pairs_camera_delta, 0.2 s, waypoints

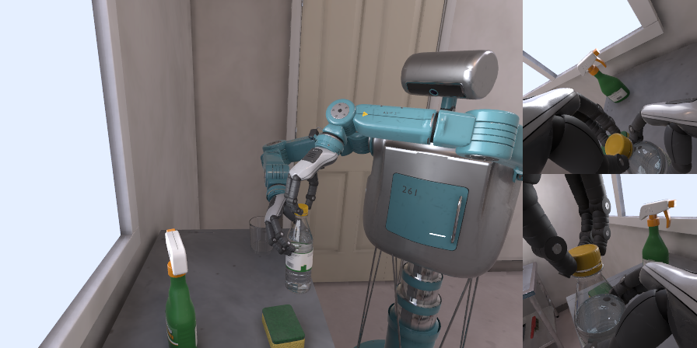R 88 165 782, 56 76 -33, -69 20 -69, 54, tips 15 11 124, 21 79 125, 4 80 125. L 94 74 753, -2 95 30, 76 -18 62, 23, tips 14 -28 124, 23 -67 125, 4 -65 125. Camera 511, 2 -95 -30

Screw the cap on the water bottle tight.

R: position x=+1 y=+0 z=+0 rotation rx=-0.1 ry=+0.0 rz=+0.1 grip=-15 thumb thumb_x=+2 thumb_y=+33 thumb_z=-7 index index_x=-1 index_y=-20 index_z=-4 middle middle_x=+1 middle_y=-11 middle_z=-2 | L: position x=+0 y=+0 z=+0 rotation rx=-0.2 ry=+12.7 rz=+4.0 grip=-15 thumb thumb_x=+4 thumb_y=-21 thumb_z=-7 index index_x=-2 index_y=+17 index_z=-5 middle middle_x=+0 middle_y=+5 middle_z=-1
